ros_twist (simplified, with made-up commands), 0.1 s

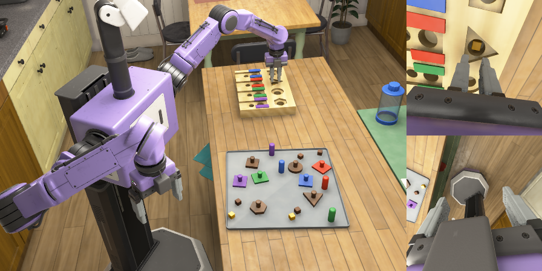R 375 -329 341, 0 0 -100, -41 -91 0, 94. L 306 734 74, 0 0 -100, 89 46 0, 21. Base. Camera 824 -863 1082, -39 68 -62, 89 45 -8

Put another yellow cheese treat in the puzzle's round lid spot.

right_twist: {linear: {x: 0.000, y: 0.000, z: 0.000}, angular: {x: 0.00, y: 0.00, z: 0.00}}
right_gripper: {position: 0.094}
left_twist: {linear: {x: 0.091, y: -0.219, z: 0.022}, angular: {x: 0.02, y: -0.01, z: 0.51}}
left_gripper: {position: 0.024}
cmd_vel: {linear: {x: 0.000, y: 0.000}, angular: {z: 0.00}}
